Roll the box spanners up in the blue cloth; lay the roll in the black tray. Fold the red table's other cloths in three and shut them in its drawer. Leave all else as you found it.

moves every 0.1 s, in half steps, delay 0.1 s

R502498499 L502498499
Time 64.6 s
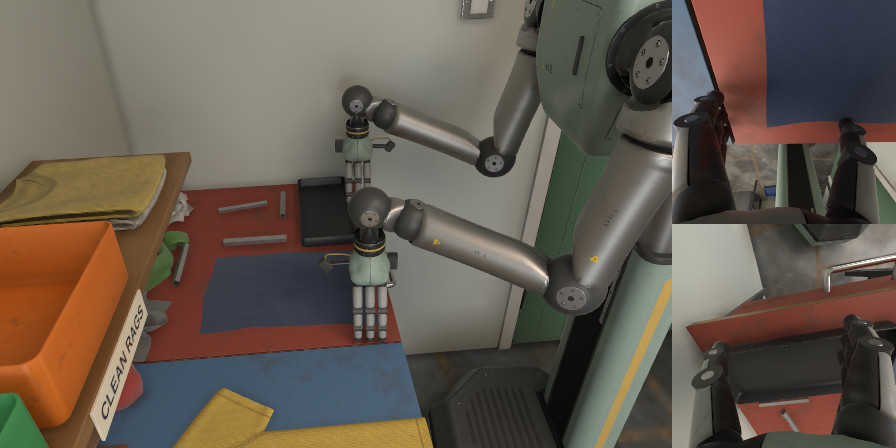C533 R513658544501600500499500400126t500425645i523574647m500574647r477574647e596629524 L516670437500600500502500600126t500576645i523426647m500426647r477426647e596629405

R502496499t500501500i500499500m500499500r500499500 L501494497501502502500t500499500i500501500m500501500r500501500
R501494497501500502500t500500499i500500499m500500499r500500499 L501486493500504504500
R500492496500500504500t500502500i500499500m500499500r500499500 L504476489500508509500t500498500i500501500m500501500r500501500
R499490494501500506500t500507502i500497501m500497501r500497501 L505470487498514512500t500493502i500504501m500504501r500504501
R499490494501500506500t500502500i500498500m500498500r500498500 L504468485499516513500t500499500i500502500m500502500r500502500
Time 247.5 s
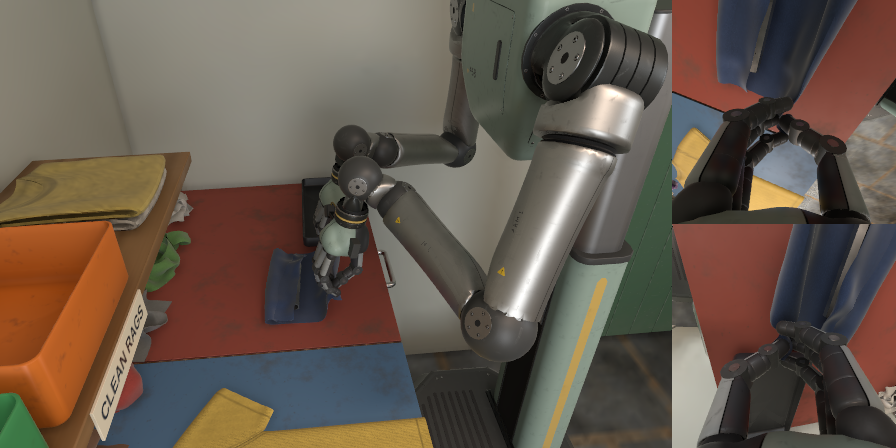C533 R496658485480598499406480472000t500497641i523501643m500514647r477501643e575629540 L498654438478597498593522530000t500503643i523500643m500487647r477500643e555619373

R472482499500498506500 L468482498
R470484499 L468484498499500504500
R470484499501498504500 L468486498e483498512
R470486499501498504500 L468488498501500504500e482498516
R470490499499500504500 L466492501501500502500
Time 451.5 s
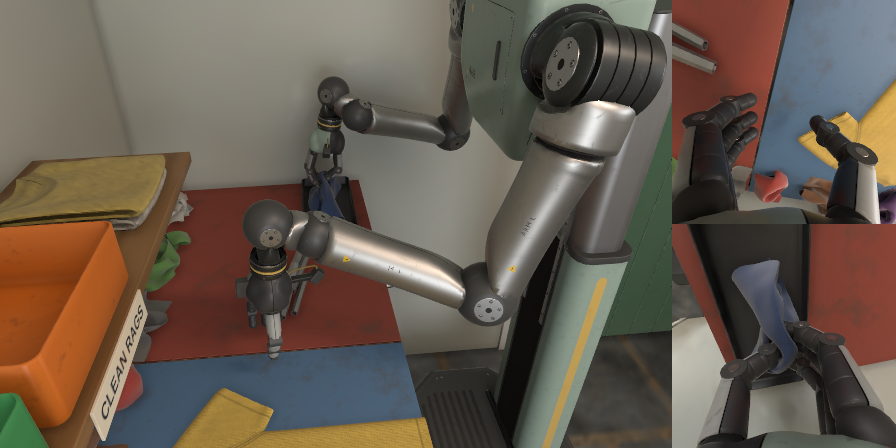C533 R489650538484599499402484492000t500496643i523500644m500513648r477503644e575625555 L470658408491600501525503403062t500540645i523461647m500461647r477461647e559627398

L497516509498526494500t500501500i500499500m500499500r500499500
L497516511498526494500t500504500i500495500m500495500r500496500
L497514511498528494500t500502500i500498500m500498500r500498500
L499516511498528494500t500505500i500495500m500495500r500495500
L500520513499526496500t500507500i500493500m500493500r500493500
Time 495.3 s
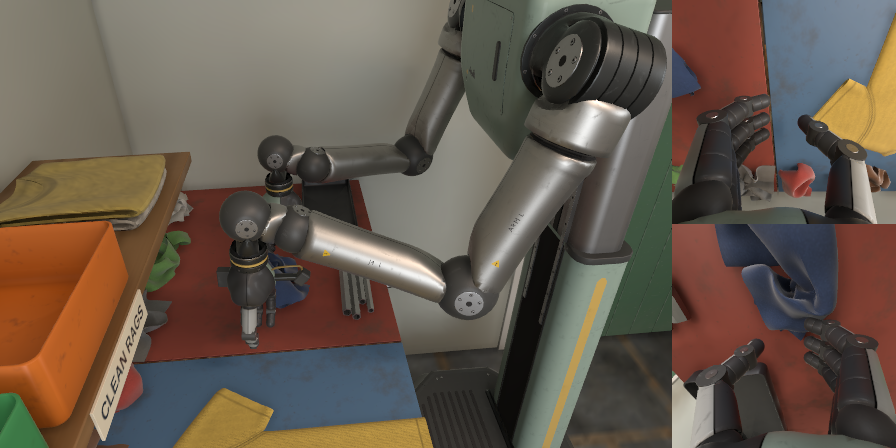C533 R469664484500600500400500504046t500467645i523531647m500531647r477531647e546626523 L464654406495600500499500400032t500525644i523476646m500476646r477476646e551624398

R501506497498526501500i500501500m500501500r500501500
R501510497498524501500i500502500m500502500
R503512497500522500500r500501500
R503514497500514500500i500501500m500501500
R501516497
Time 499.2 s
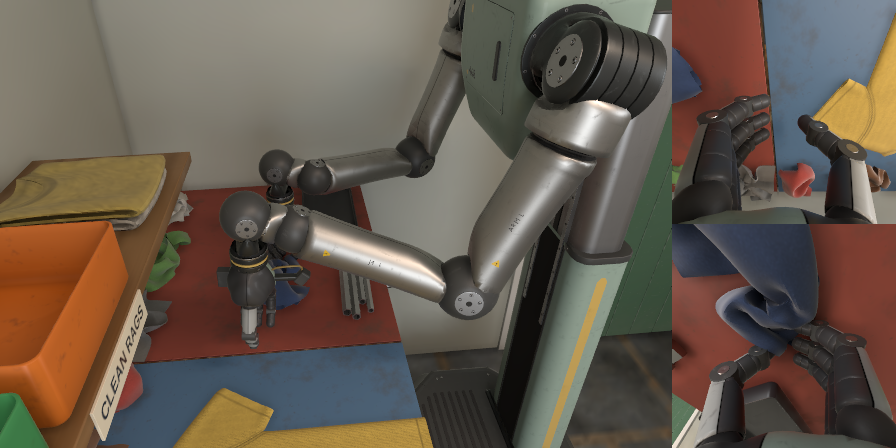C533 R469672483500600500404500527015t500485643i523519645m500517646r477518646e547626521 L465654406495600500499500400032t500525644i523476646m500476646r477476646e551624398

Rt500498501i500501501
R503500501t500497501m500501501r500501501
Rt500497501i500500501r500500501
hold
R503502501t500501501i500500501m500498500r500498500
Rt500499500m500499500r500499500
Rt500505498i500499500m500497499r500497499
Rt500512496i500495499m500494498r500494498
R502500499t500517493i500492498m500491497r500491497
hold
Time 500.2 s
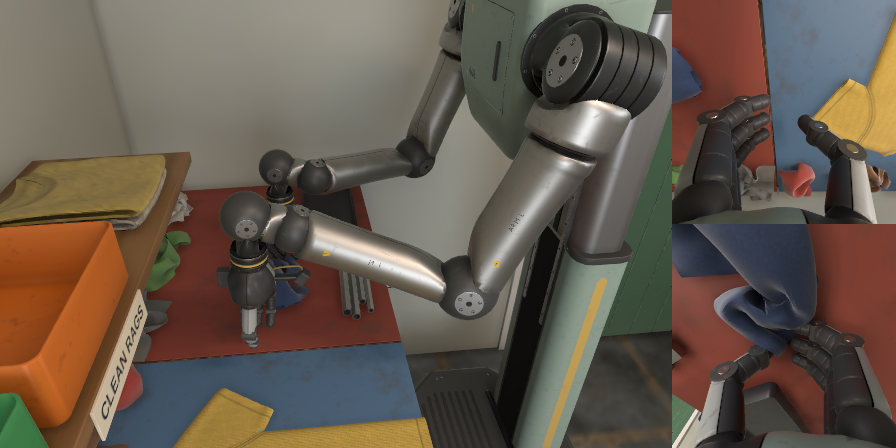C533 R469672483500600500404500527009t500487643i523516645m500514645r477514645e547626521 L464654406495600500499500400032t500525644i523476646m500476646r477476646e551624398

R503500501500500500500i500494498m500494498r500494498
R503500501t500505498i500496499m500495499
Rt500503500r500497500
R502500499t500501501m500497500r500499501
Rt500500501i500499501
R502502499t500498502i500500501m500498500r500501501
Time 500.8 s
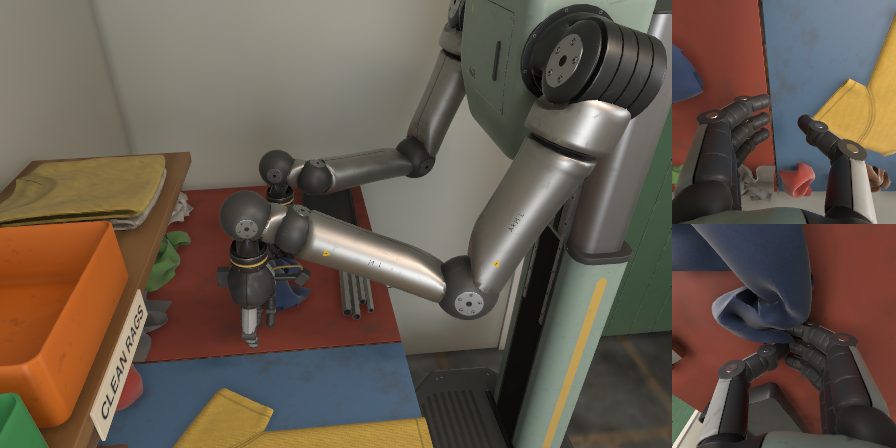C533 R469672483500600500404500527000t500496641i523509644m500510645r477507644e547626521 L465654406495600500499500400032t500525644i523476646m500476646r477476646e551624398

Rt500502500i500498501m500496499r500499500
R503500501t500505498i500497499m500494498r500497499
Rt500507497i500496499m500493498r500496499
Rt500507497i500496499
hold
R503502501i500497499m500492497r500498499
Rt500506497
Rr500499500
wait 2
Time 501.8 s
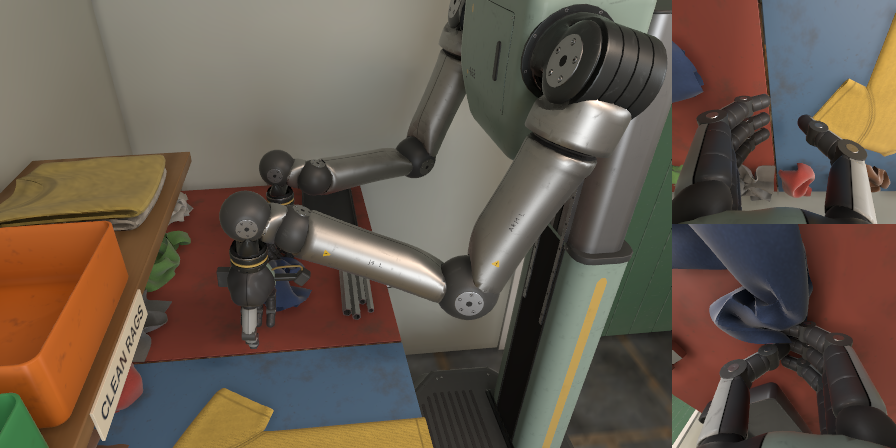C533 R469672483500600500404500527000t500498640i523505643m500510646r477502643e547626521 L465654406495600500499500400032t500525644i523476646m500476646r477476646e551624398

R503498501t500506497i500498500
R503500501m500491497r500499500
Rt500505498i500499500m500492497r500499500
R503498501t500500501i500502501m500495498r500503501
Rt500492503i500506502m500500501r500509502
R501496502t500487504i500509503m500504501r500512503
Rt500488504i500507503m500502501r500508503
R501496502t500487503i500509502m500506500r500507502
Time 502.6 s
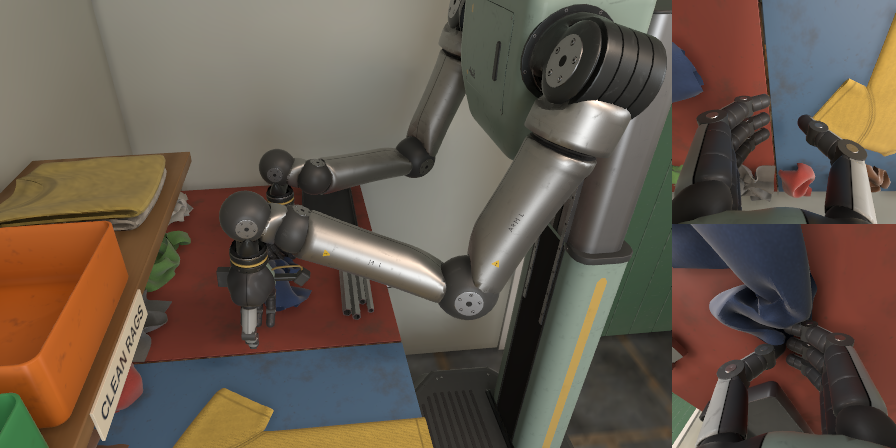C533 R469671483500600500404500527003t500491643i523510646m500512647r477510645e547626521 L464654406495600500499500400032t500525644i523476646m500476646r477476646e551624398

R503494501t500494501i500506501m500502500r500503501
Rt500494501i500509501m500505500r500505500
R502494499t500499500i500503500m500502500r500502500
R500494500t500496500i500503500m500505500r500505500
R501492502t500498500i500500499m500502500r500502500
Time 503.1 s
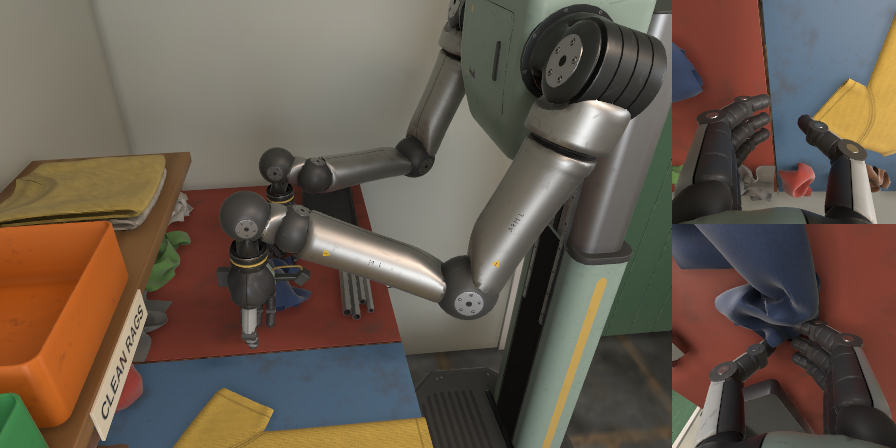C533 R469670483500600500404500527017t500482645i523518647m500517647r477516647e547626522 L464654406495600500499500400032t500525644i523476646m500476646r477476646e551624398

R503492501t500495500i500503500m500505500r500505500
R503490501t500498500i500501500m500501500r500502500
R502488499t500496500i500504500m500504500r500505500
R502486499t500498500i500502500m500501500r500502500
R501484502t500495500i500505500m500505500r500505500
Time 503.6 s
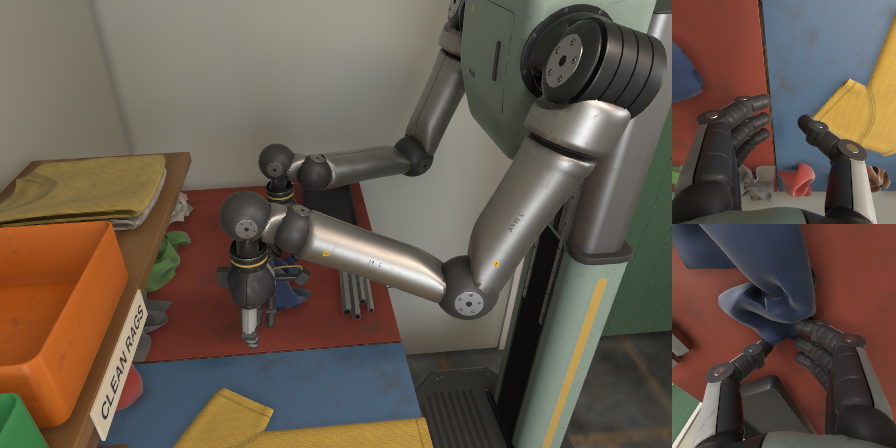C533 R469668483500600500404500527026t500477645i523521647m500521647r477522647e546626523 L464654406495600500499500400032t500525644i523476646m500476646r477476646e551624398

R501484502t500498500i500501500m500502500r500501500
R502486499t500496500i500504500m500504500r500504500
R501486497t500499500i500501500m500501500r500501500
R501488496t500495500i500505500m500504500r500504500
R500490494t500498500i500501500m500501500r500501500
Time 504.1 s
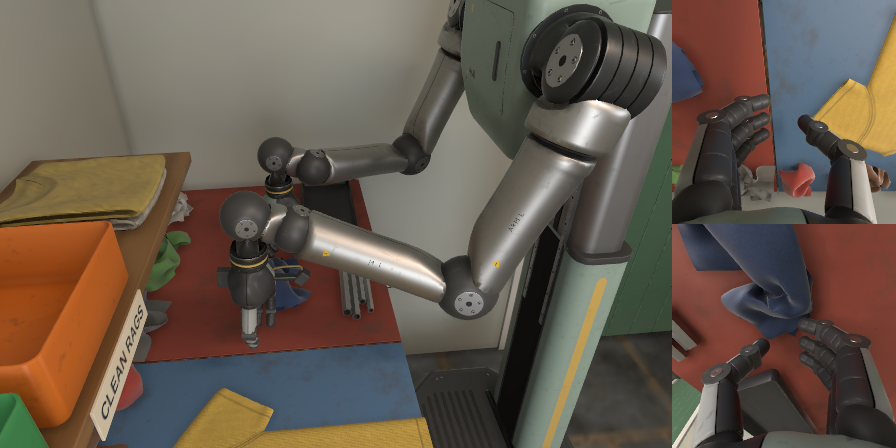C533 R469664483500600500404500527033t500474645i523525647m500525647r477525647e545626523 L464654406495600500499500400032t500525644i523476646m500476646r477476646e551624398

R501490491t500495500i500504500m500505500r500504500
R499492492t500493500i500507500m500507500r500507500
Rt500491500i500509500m500509500r500509500
hold
R503498501
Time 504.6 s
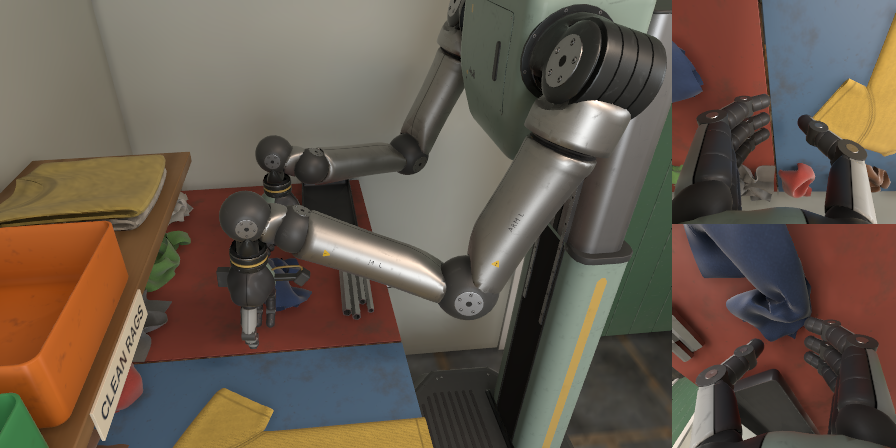C533 R469663481500600500404500527049t500466645i523533647m500533647r477533647e543625523 L464654406495600500499500400032t500525644i523476646m500476646r477476646e551624398

hold
hold
R501500497
R503502495498496501500i500501500m500501500r500501500
R501504491498492501500
R501506491500492500500t500499500
